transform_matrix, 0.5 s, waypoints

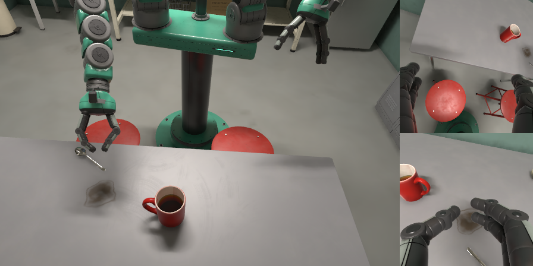R 821 -123 158, 80 22 -56, 35 -93 14, 14, tips 0 -17 145, 12 14 145, -12 14 145. L 487 380 320, 62 -11 -78, 21 -93 29, 126, tips 0 75 145, 12 -74 147, -12 -74 147. Camera 1205 197 717, -66 -8 -75, -18 98 5
right matrix: 0.484 0.350 0.802 0.821 0.304 -0.927 0.220 -0.123 0.820 0.137 -0.555 0.158; gripper: 0.014; thumb: 0.000 -0.017 0.145; index: 0.012 0.014 0.145; middle: -0.012 0.014 0.145
left matrix: 0.759 0.211 0.617 0.487 0.345 -0.933 -0.106 0.380 0.553 0.293 -0.780 0.320; gripper: 0.126; thumb: 0.000 0.075 0.145; index: 0.012 -0.074 0.147; middle: -0.012 -0.074 0.147

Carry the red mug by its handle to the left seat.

right matrix: 0.346 0.298 0.890 0.851 -0.023 -0.945 0.326 0.009 0.938 -0.134 -0.320 0.087; gripper: 0.019; thumb: 0.000 -0.018 0.146; index: 0.012 0.017 0.147; middle: -0.012 0.017 0.147
